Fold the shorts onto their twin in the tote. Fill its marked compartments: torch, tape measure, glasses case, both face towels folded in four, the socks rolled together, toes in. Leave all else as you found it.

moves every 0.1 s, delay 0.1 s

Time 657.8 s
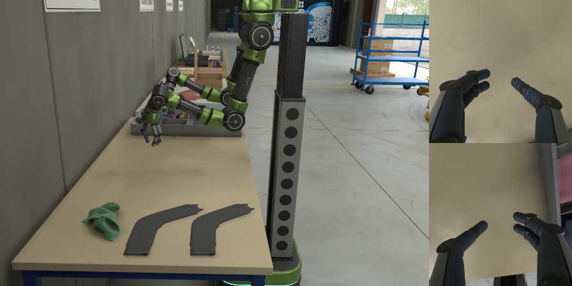C519 R436647774498600493527507596044t500469645i512530647m488530647e523621791 L429648664501600500424500565036t500527645i512474647m488474646e522621673

B499573500
B499574500
R501499499 B500575500
B500575500
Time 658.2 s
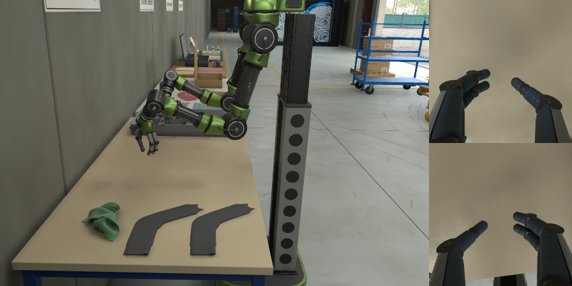C519 R436647744498600493527507596044t500469645i512530647m488530647e523621761 L429648635501600500424500566036t500527645i512474647m488474646e522621644

B500575500
B500573500
B500572500
B500570500
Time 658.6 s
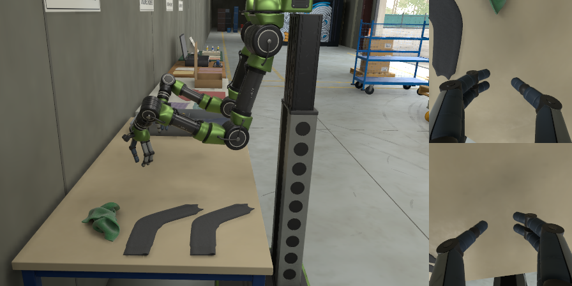C519 R435647713498600493527507596044t500469645i512530647m488530647e522621731 L428648604501600500424500565036t500527645i512474647m488474646e521621613

B500568499
B500565500
B499561500
B500557500
